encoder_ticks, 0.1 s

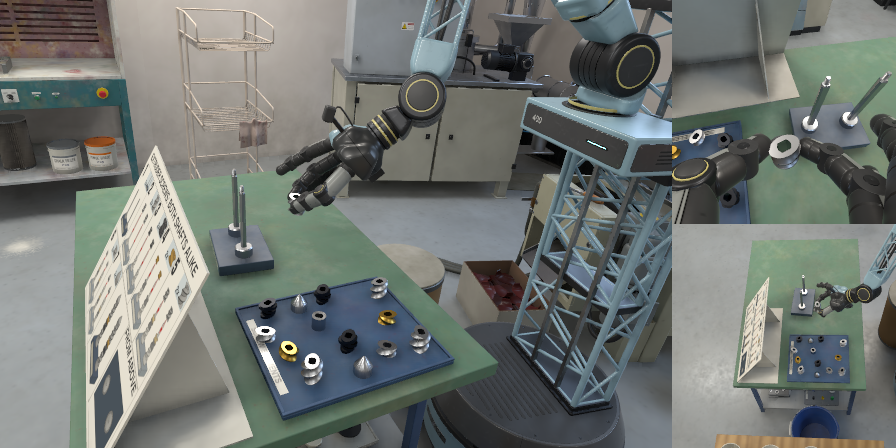R joints 1 42 22 119 42 -38 57, 803 153 177, 76 -5 -65, -7 -100 0, 25, tips 0 -25 175, 30 95 176, 0 23 178, -30 95 176. Torso joints 631. Camera 948 927 532, -24 -86 -46, -97 24 6
2058,2520,2298,3405,2521,1616,2693,25,0,-25,175,30,95,176,0,23,178,-30,95,176,631

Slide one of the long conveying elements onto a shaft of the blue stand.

2008,2503,2257,3358,2704,1611,2627,10,0,-12,171,30,94,176,0,4,171,-30,95,176,631
